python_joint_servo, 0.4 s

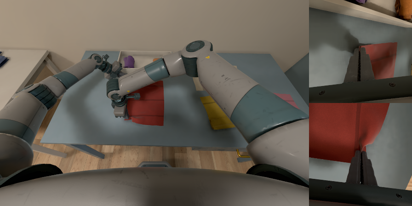R joints 79 -8 -113 90 -101 69 -167, 448 168 842, -1 1 -100, -100 1 1, 3. L joints 55 34 -67 62 103 -57 -157, 736 172 844, 15 -66 -74, 17 -72 67, 2. Torso joints 805. Base. Head 0 58. Camera 126 4 1515, 53 0 -85, 0 -100 0
right.servo_j([1.381, -0.143, -1.967, 1.568, -1.770, 1.200, -2.917])
right.gripper.move(0.003)
left.servo_j([0.967, 0.587, -1.169, 1.086, 1.795, -0.988, -2.743])
left.gripper.move(0.002)
torso.move(0.805)
base.move(0.000, 0.000, 0.000)
head.move(0.000, 1.011)

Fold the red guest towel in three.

right.servo_j([1.377, -0.157, -1.973, 1.556, -1.776, 1.202, -2.916])
right.gripper.move(0.002)
left.servo_j([0.962, 0.595, -1.170, 1.095, 1.783, -0.974, -2.735])
left.gripper.move(0.005)
head.move(0.002, 1.011)
